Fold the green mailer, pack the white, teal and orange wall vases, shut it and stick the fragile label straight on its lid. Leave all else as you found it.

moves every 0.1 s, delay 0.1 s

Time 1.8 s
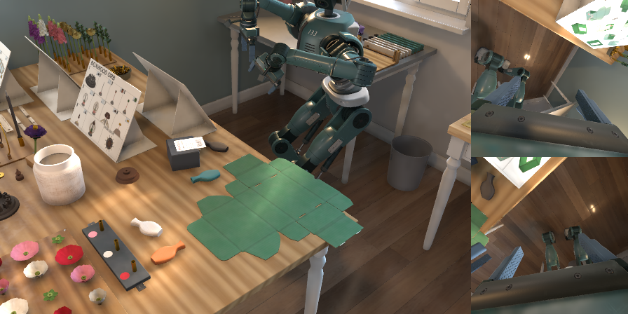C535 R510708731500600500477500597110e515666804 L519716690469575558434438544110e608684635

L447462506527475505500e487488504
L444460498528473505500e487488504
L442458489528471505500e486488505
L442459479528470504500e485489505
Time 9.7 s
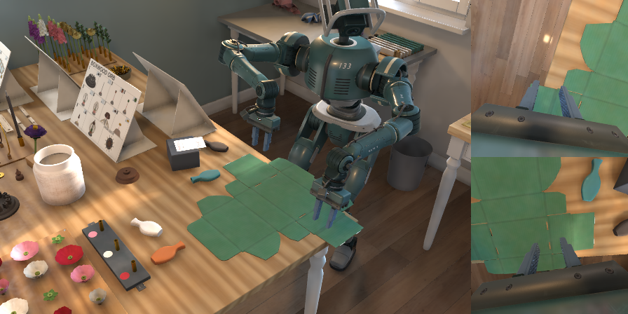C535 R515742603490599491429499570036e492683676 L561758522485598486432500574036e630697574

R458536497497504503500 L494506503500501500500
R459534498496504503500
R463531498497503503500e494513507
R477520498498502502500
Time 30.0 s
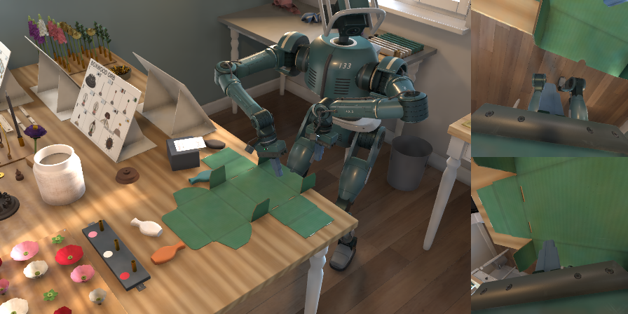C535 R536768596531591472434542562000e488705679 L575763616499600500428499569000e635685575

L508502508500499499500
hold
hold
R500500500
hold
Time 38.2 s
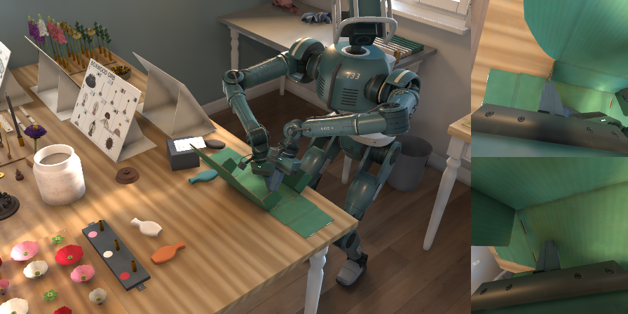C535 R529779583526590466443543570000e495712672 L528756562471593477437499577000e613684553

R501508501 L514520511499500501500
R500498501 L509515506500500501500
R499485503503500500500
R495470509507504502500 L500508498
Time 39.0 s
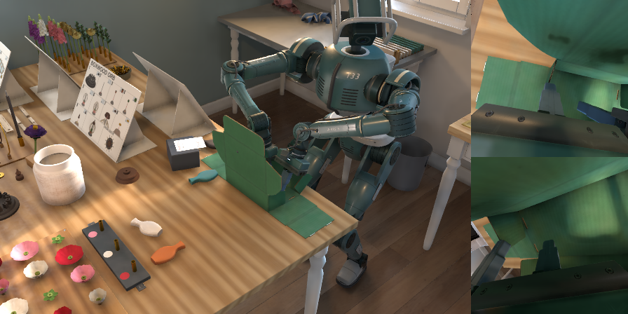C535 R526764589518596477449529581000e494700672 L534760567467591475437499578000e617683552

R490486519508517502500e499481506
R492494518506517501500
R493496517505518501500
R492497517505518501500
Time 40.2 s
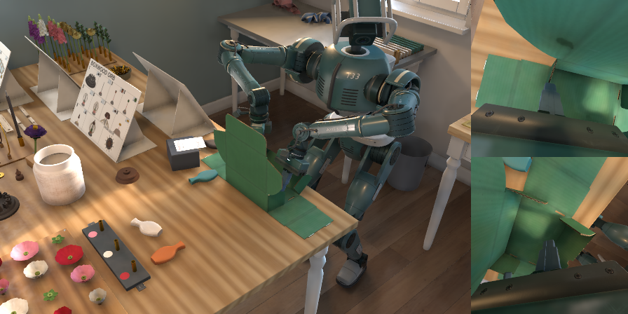C535 R517752613501600495523505597000e491686685 L534761567468591474437499577000e616684552

R494499518503518501500e499493512
R496501516503518501500e499493511
R499502515502518500500
R500503515501519499500
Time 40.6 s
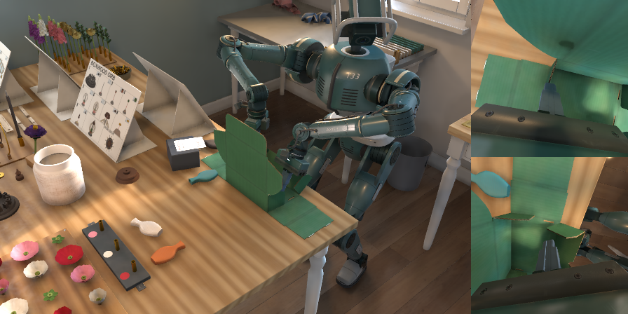C535 R515751621500600499549501587000e490683690 L534761567468591474437499577000e616684552

R500503515500519500500
R500503514500518500500
R500503512500516500500
R499502508500510500500
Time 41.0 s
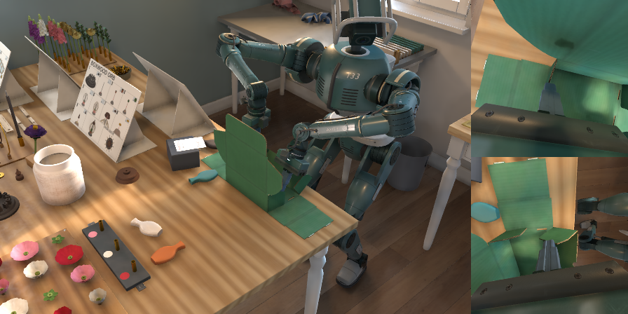C535 R515752628500600500573500568000e489683697 L534761567468591474437499577000e616684552

hold
R500501500501501500500
hold
hold
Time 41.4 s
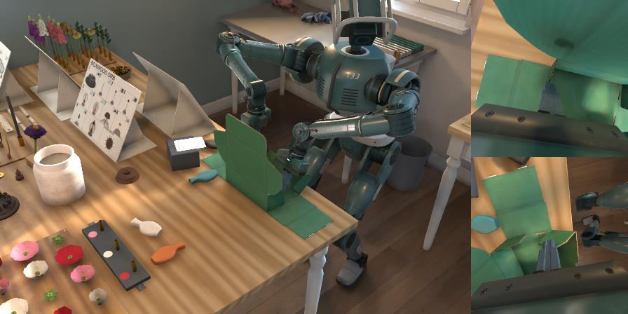C535 R515752630500600500578500563000e489683698 L534761567468591474437499577000e616684552

hold
hold
hold
R499501499
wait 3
R500501500500500499540
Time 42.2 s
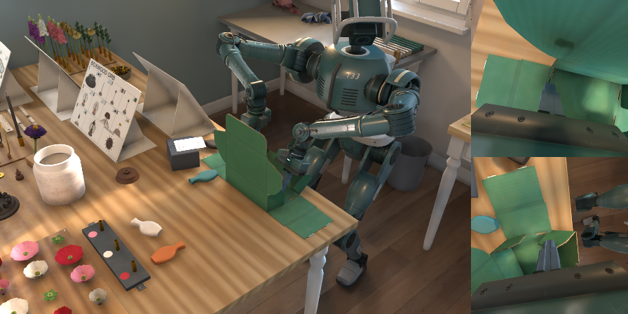C535 R515753629500600500578500563000e489683698 L534761567468591474437499577000e616684552

R501502500500501499540
R502503500500501500540
R502503499500501500540
R502503499500501500540
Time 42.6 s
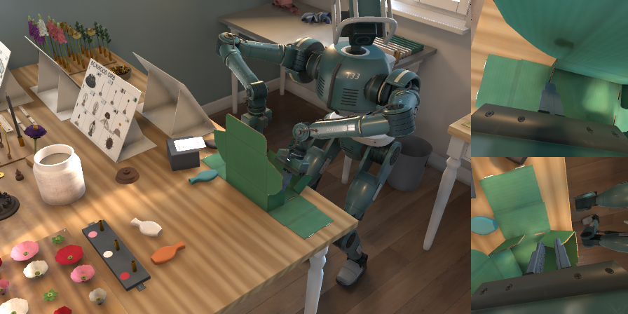C535 R516753630500600500578500562024e489684698 L534761567468591474437499577000e616684552

R501503499500501500540
R501505500500500500534
R500507500
R500508500
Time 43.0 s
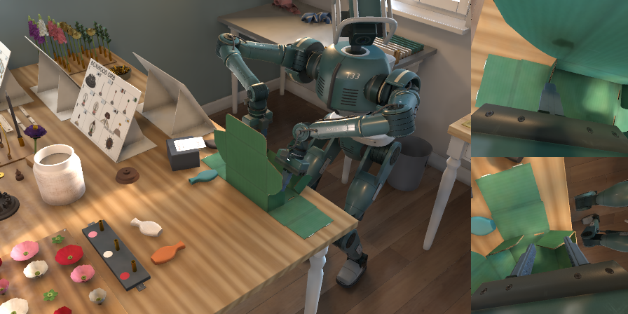C535 R516755630500600500579500561060e489684697 L534761567468591474437499577000e616684552

R499508499
R499509499
R499509499
R497508497
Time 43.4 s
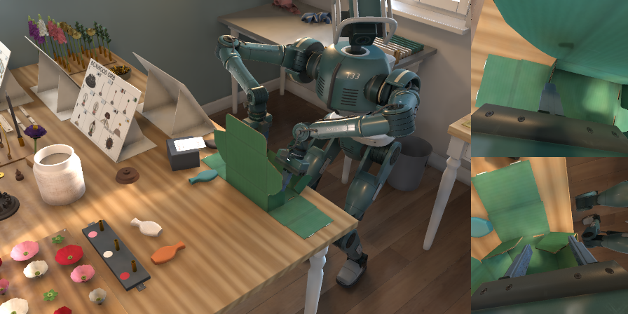C535 R516759629500600500579500562072e489686697 L534761567468591474437499577000e616684552

R493507494
R488504491
R483502488e501498495
R481504486
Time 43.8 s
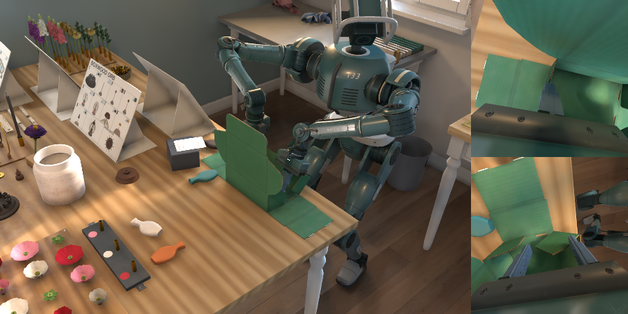C535 R513759627501600501579499562073e489687696 L534761567467591474437499577000e616684552

R481506486
R481509487
R481511487
R483514488
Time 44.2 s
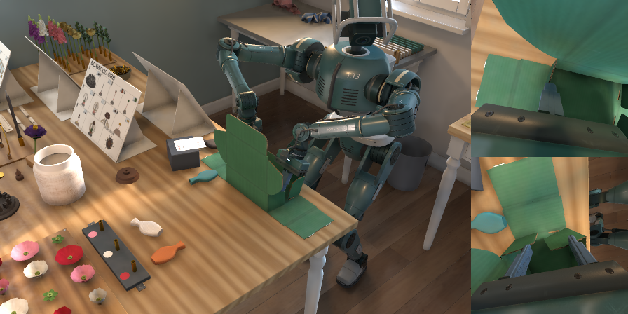C535 R506759621502600500579498562072e489687692 L534761567468591474437499577000e616684552

R485516489 L499503498
R491514494 L499492498
L501481496501500498500
R496513500 L515484484504500495500
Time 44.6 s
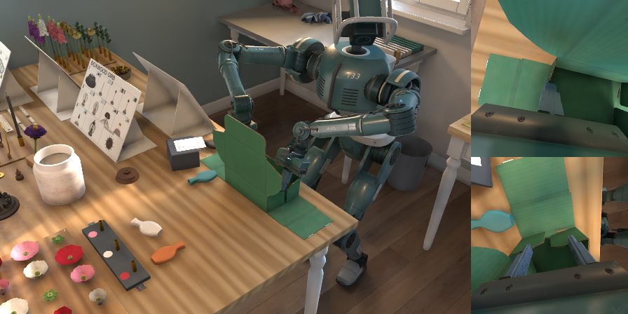C535 R502760617500600500579500562071e490689689 L535758567468591475437500577000e616683552

L531496470507500491500e531497491
L538505463509500489500
L538510464509500488500
L538515465509500488500
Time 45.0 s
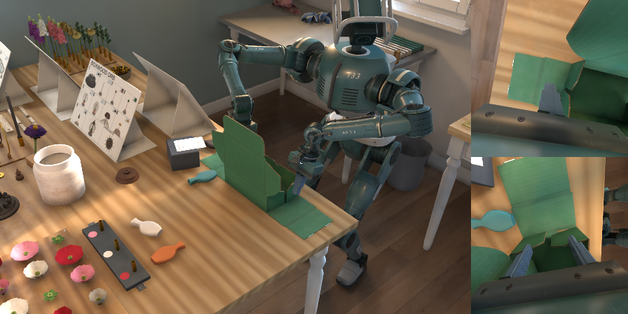C535 R501760617499600499579501562071e490688690 L548756555480597484437500577000e628682549

L537518466509500489500
L534521468508500490500e516509497
L531522471507500491500
L519515481505500493500
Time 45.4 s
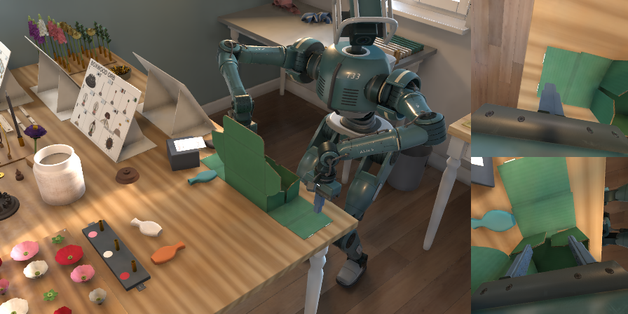C535 R501760617499600499579501562071e490688690 L564764540496600497437500577000e638687546

L507507492
L500503498
hold
L499501499
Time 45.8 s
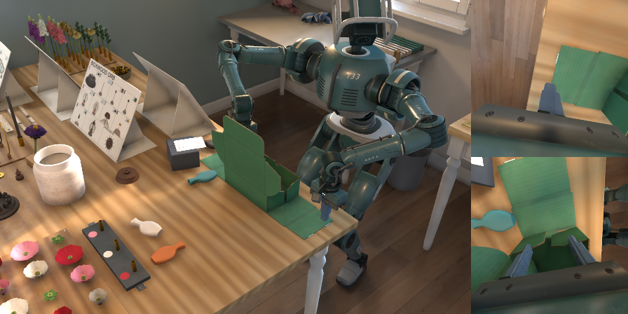C535 R501760617499600499579502562071e490689690 L568767537500600500437500577000e639689546

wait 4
L497502499
hold
hold
hold
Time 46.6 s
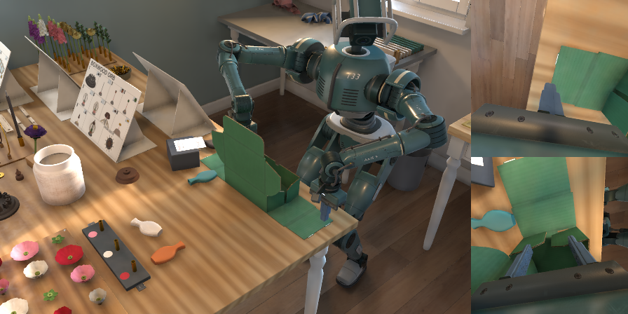C535 R501760617499600499579502562071e490689690 L568767537500600500437500577000e639689546

R498513501501500499479 L496519496500501500500
L493536493
L495535494500501499500
L497523498500501500500
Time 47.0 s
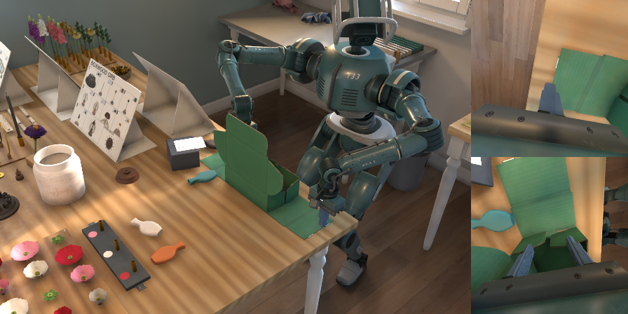C535 R502760617500600499579500562059e489689690 L566774536500600500437500578000e636693545

L497511502
L496506504
L494505506
L493504508
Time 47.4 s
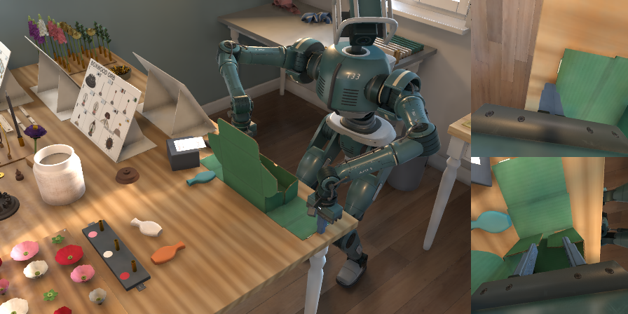C535 R502761617501600500578499562050e489689689 L566779535500600499438500578000e634696545

L493501508503501502500
L494497507507501505500
R499511500500501501500 L495492506511500508500e514500499
L494488506514500511500
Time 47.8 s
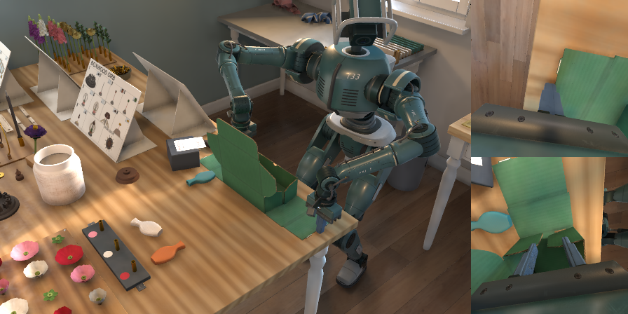C535 R501761617501600500579500562050e489689690 L565778536497600504438495578000e637696545

L494485507516501512500
L494485507516501513500
L493485508516500512500
L493485508516500512500
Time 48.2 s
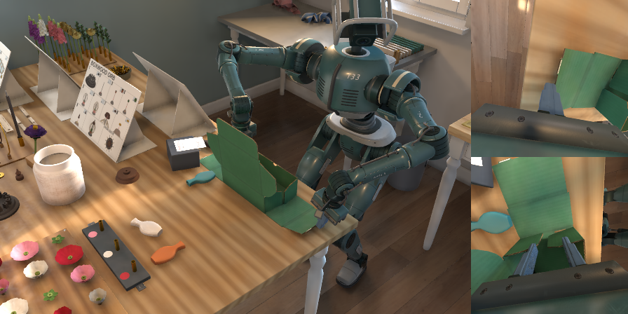C535 R501761617500600500579500562050e489689690 L564772537480595525441468574000e645699544

L492485510516500512500
L490484512515500512500
L488484514515501512500
L486484517515501512500e501507500
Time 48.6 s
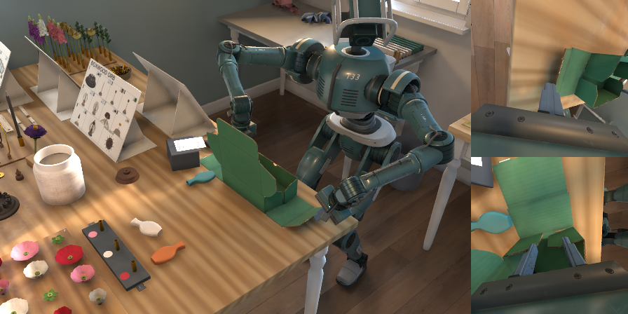C535 R501761617501600500579500562050e489689690 L562766540466584542448446566000e648703545

L483486521513500510500
L484489520510500508500
L501498499
L519507477500501499500
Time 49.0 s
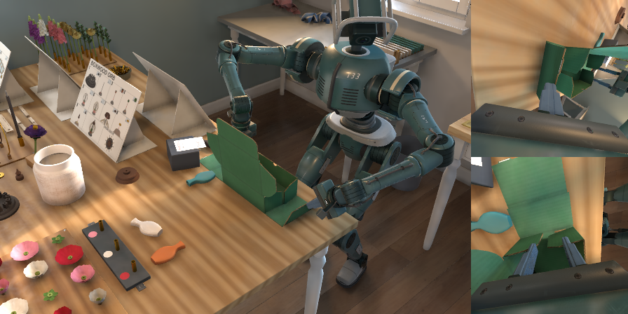C535 R501761617501600500579500562050e489689689 L556760548455569556457428554000e648705545

L524519469497500497500
L520530473497500497500
L511537484498500498500e495511501
L501536496e492511501
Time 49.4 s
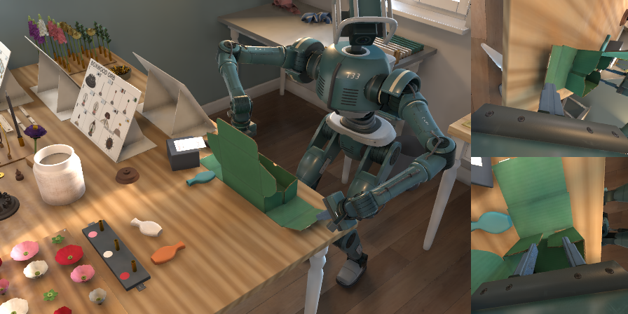C535 R501761617501600500579500562050e489689689 L564767537457571555456430556000e650709545

L494523506502500501500e493510501
L489507512505500503500
L488490513507500505500
L490478512508500507500
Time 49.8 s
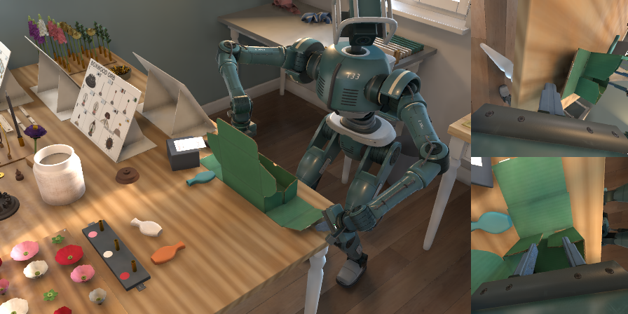C535 R501761617501600500579500562050e489689690 L563777539455569557457427554000e647713545

L488473514507499506500
L484476518506500504500
L484492518502500501500
L487512515498500498500
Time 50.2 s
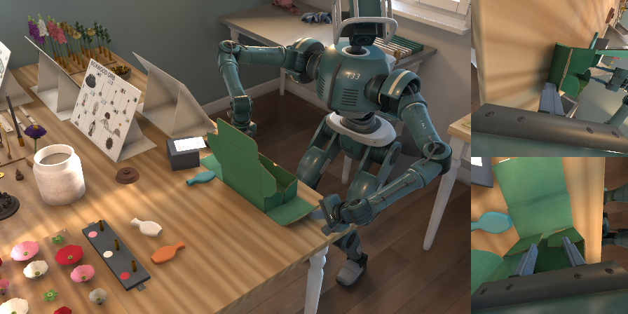C535 R501761617501600500579500562050e489689689 L558766545450559564464419546000e648713545

L490525512495500496500
L492528509493500494500
L494518506
L495504505498501498500
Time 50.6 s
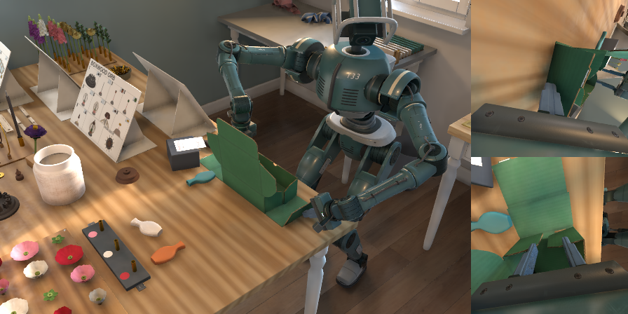C535 R501761617501600500579500562050e489689689 L554774550453565559459424551000e645714545

L493488507
L491476511
L493480508500500500500
L496490504
